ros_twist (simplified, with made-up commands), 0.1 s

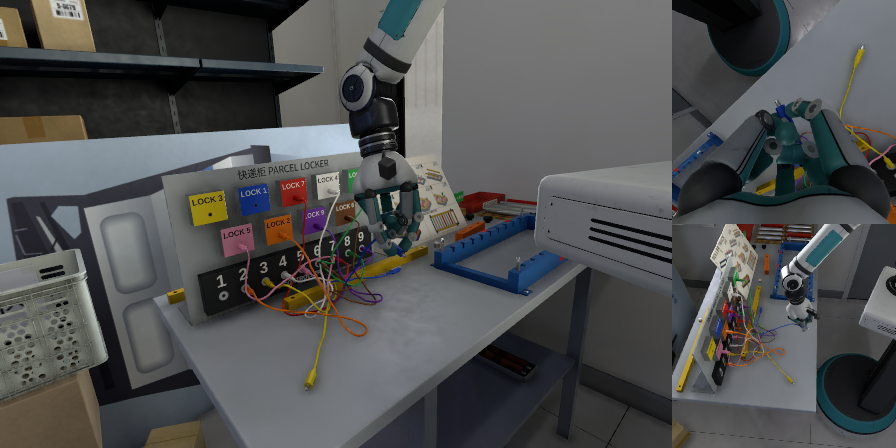R 363 284 196, -25 -7 -97, 92 31 -25, 25, tips 0 17 120, 12 0 146, -15 -21 75, 13 -15 97, -11 -1 146. Base. Camera -130 504 386, 94 -23 -27, -26 -96 -7

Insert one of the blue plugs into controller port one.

twist: {linear: {x: -0.028, y: 0.193, z: -0.035}, angular: {x: 0.08, y: 0.16, z: -0.95}}
gripper: {position: 0.032}
thumb: {thumb_x: 0.000, thumb_y: 0.000, thumb_z: 0.000}
index: {index_x: 0.000, index_y: 0.000, index_z: 0.000}
middle: {middle_x: 0.000, middle_y: 0.000, middle_z: 0.000}
ring: {ring_x: 0.000, ring_y: 0.000, ring_z: 0.000}
little: {little_x: 0.000, little_y: 0.000, little_z: 0.000}
cmd_vel: {linear: {x: 0.000, y: 0.000}, angular: {z: 0.00}}
